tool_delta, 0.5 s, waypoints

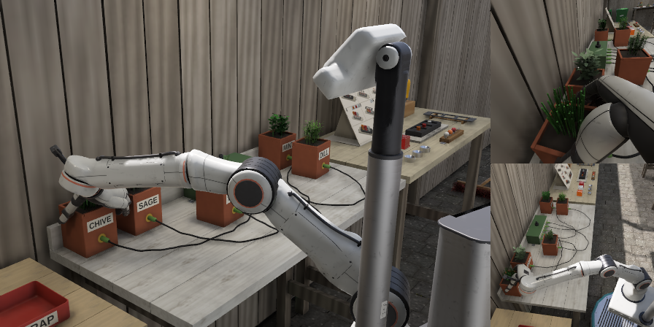R -437 611 1382, -51 76 40, 62 0 78, 136, tips 21 -13 176, 29 144 178, 6 145 178, -18 147 173, -39 145 147. Base. Camera 1573, 0 33 95, 100 0 0

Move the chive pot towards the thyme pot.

R500500500500500500479t501499500i500475500m500476500r500478500l500487506
